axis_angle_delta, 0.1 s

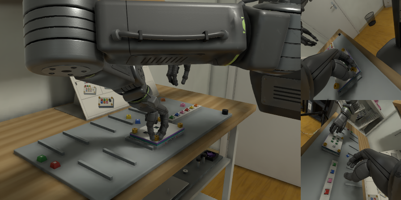R 442 -128 139, 0 0 -100, 35 94 0, 21, tips 12 22 105, 20 56 105, 5 56 105, -8 34 56, -18 33 50. L 355 117 49, 0 0 -100, 9 100 0, 7, tips 9 -28 104, 22 -46 105, 7 -50 105, -8 -34 55, -18 -33 49. Base. Camera -41 673 361, 58 -76 -30, -79 -61 3

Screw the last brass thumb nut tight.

right position: 0.0 0.0 0.0; gripper: 2.1; thumb: 0.0 -0.1 0.0; index: 0.0 0.0 0.0; middle: 0.0 0.0 0.0; little: 0.0 0.0 0.0
left position: 0.0 0.0 0.0; gripper: 0.0; thumb: -0.1 -0.4 -0.2; index: 0.1 0.3 -0.1; middle: 0.1 0.0 -0.1; ring: 0.0 0.0 0.0; little: 0.0 0.0 -0.1
base: 0.0 0.0 0.0
